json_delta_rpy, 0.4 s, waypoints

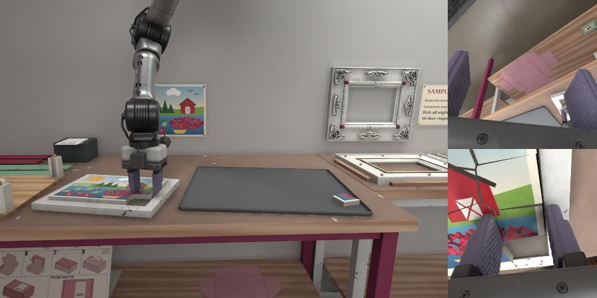R 173 -325 41, 0 0 -100, -62 78 0, 45. L 525 -64 276, 0 0 -100, 0 -100 0, 94. Base. Camera 530 309 292, -68 -70 -21, -71 70 1

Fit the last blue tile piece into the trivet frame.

{"right": {"position": {"x": -35.2, "y": 34.7, "z": 19.5}, "rotation": {"roll": -0.1, "pitch": 0.0, "yaw": -3.2}, "grip": 0.63}, "left": {"position": {"x": 0.0, "y": -0.1, "z": 0.1}}, "base": {"forward": 0.1, "left": 0.0, "turn_left": 0.0}}
